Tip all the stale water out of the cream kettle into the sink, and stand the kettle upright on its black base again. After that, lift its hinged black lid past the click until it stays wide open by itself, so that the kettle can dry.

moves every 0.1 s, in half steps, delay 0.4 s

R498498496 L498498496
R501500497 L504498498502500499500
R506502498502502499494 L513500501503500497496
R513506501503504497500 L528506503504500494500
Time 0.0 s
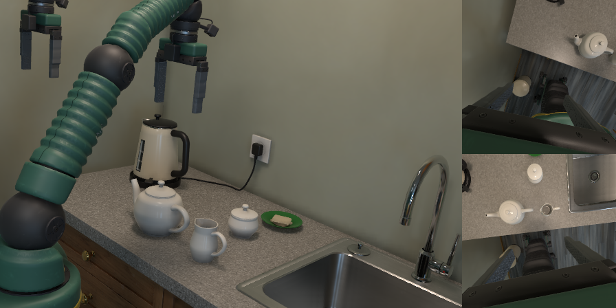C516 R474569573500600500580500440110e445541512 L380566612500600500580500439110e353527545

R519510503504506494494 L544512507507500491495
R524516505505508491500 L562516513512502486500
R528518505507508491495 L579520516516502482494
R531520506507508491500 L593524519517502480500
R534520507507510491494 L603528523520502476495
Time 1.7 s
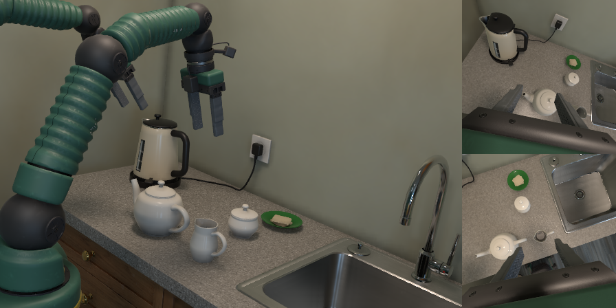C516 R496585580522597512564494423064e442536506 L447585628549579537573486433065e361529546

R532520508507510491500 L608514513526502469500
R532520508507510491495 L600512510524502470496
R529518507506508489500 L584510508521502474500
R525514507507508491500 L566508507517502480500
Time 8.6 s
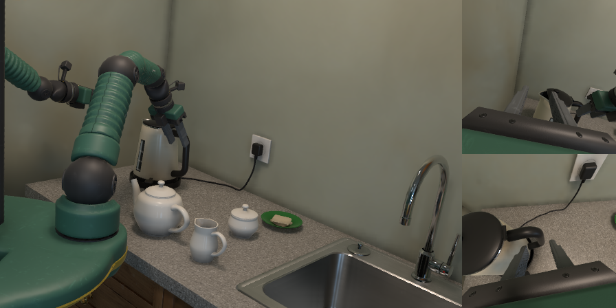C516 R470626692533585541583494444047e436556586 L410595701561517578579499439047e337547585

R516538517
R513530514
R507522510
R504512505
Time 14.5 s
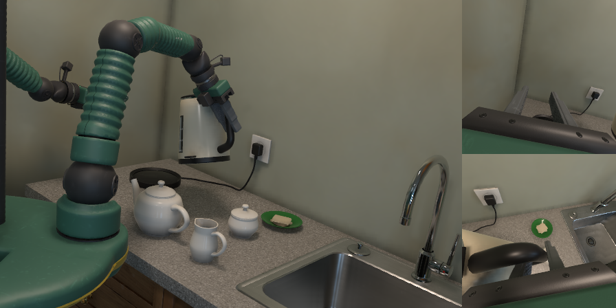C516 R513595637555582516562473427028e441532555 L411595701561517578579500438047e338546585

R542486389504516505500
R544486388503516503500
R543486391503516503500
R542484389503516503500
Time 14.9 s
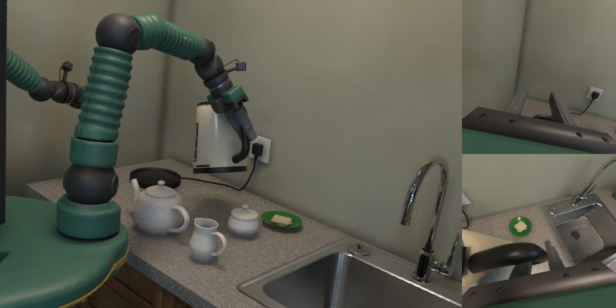C516 R523595615557582508553471420028e442528543 L411595701561517578579500438047e338547585

R540486390505516502500
R543486391505516502500
R543486391505516502500
R543486391503516501500
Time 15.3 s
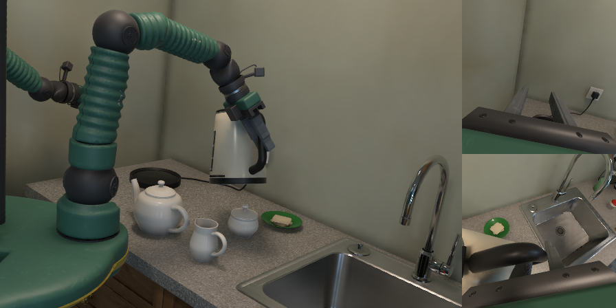C516 R534594592558582501544470416028e442526533 L411595701561517578579500438047e338547585

R541488391500516500500
R543492391496516500500
R543494391492518501500
R544498390487518499500
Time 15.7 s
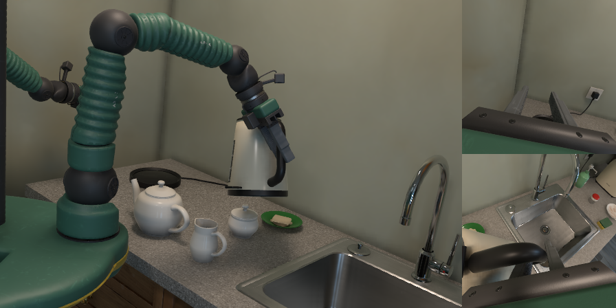C516 R545594569557582493534468412028e442526528 L411595701561517578579500438047e338547585

R545500392484516498500
R544500390481516497500
R544500390480518498500
R544502390477518497500
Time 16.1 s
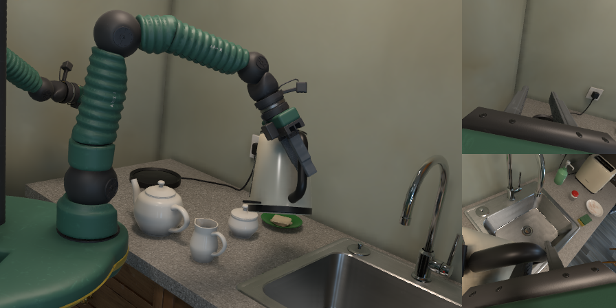C516 R555594547557580480524462411027e445526530 L411595701561517578579500438047e338547585

R545502392477516497500
R543502401477514497500
R537502414477512497500
R529502435475510498500
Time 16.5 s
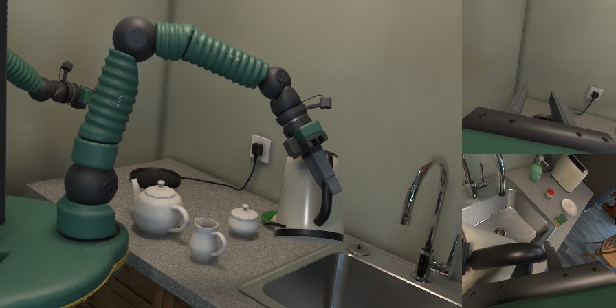C516 R566596524554574460512446417025e453529539 L411595701561517578579500439047e338547585

R521502456473508498500
R514502481471506499500
R506502504470502500500
R500500522470500500500 L493496499
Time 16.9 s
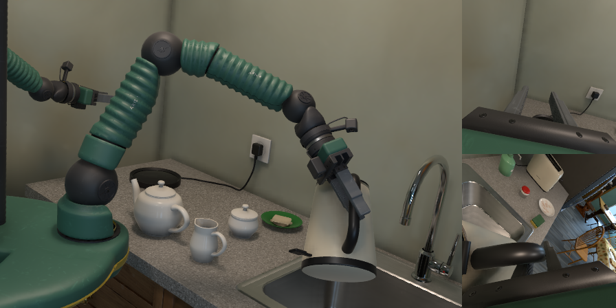C516 R577599503550563440503430429023e466536550 L411595701560517578579501439047e337547585

R495498530470498502500
R494494533473498503500
R493492534475498502500
R494490531478500500500
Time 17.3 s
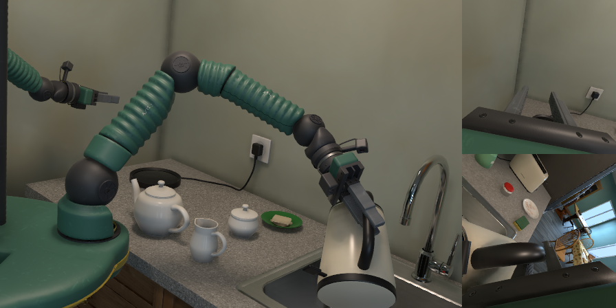C516 R582602497547547425499415447023e475547561 L411595701560517578579501439047e337547585

R494490527481500502500
R496490521483500501500
R496492521481498497500e505540528
R494492522481498497500e505542528
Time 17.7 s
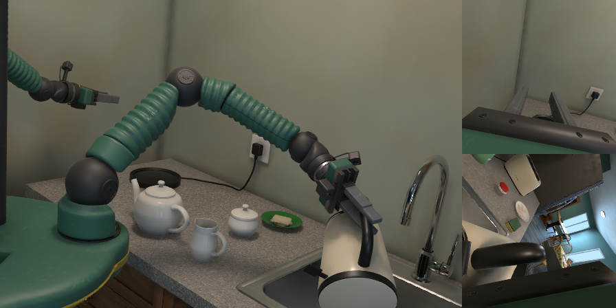C516 R582603504547530417501406466023e476556572 L411595701560517578579500439047e337547585

R494494522482500499500e507538521
R495496524483500501500e509534516
R495498524483500501500e509536516
R495498524483500501500e507538517
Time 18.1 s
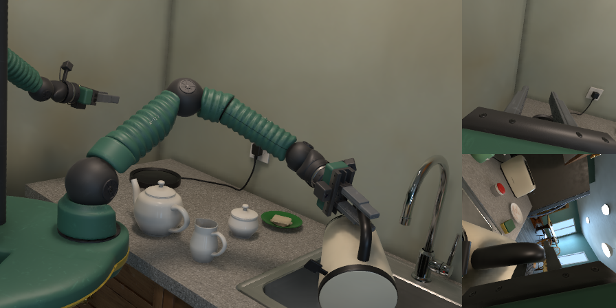C516 R583603509547518414500402479023e476564578 L411595701560517578579500439047e337547585

R495496524482500499500e506538515
R496494526482498499500
R496492526481498502500
R498488525481500502500
